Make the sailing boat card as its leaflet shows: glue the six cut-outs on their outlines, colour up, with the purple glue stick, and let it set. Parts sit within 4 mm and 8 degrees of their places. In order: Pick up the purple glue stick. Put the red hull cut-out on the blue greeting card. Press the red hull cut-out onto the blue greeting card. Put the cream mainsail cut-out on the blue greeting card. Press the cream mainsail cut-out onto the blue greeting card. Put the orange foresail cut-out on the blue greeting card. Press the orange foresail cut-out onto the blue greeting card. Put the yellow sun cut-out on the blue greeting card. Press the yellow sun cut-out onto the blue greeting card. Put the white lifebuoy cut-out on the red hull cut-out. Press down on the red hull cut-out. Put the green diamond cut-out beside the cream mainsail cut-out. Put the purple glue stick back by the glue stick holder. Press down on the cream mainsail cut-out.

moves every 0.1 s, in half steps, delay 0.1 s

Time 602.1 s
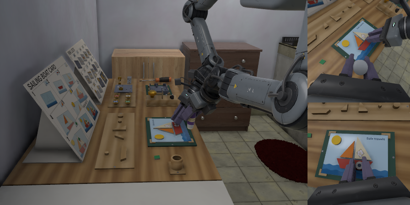C520 R520621513446582481467500594021e544516586 L530600481464578552583500556029e565542364

R498510499
hold
R501502503500500500507
hold
hold
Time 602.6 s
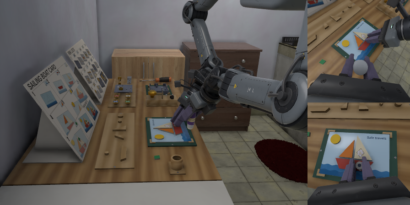C520 R520622513446582481466500594021e544517585 L530600481464578552583500556029e565542364

hold
hold
R500500500
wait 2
R500490500 L509502482
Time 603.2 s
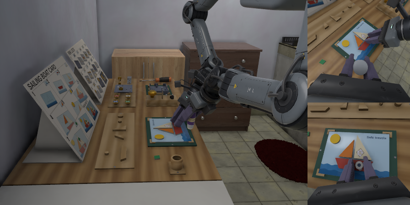C520 R520622513446582481466500594028e544517585 L530600481464577552583500556029e565542364

R498478495 L521504462
R490476470 L532506440500498500500
R480480441500502500500 L538508425500496500500
R470486409500504500500 L544512412500494500500
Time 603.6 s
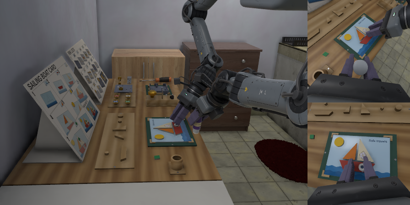C520 R517617504446582481467500595028e542518584 L537601466463578551581500558029e570537353

R463490390500504500500 L547516410500492500500
R461494385500504500500 L540516419500492500500
R461500385500504500500 L532516436500494500500
R459506386500504500500 L523514453500496500500
